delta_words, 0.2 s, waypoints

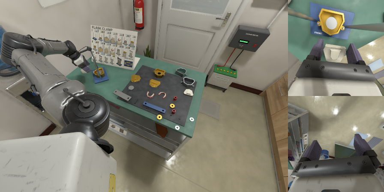R 357 377 -369, 0 100 0, 12 0 -99, 94. L -418 552 689, 32 94 13, 40 -1 -92, 67. Base. Head 83 53. Camera 676, 0 80 61, 100 0 0

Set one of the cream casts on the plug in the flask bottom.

R right 0 L right 64 down 27 away 49 cw 1 close 10 B499500500 E500500
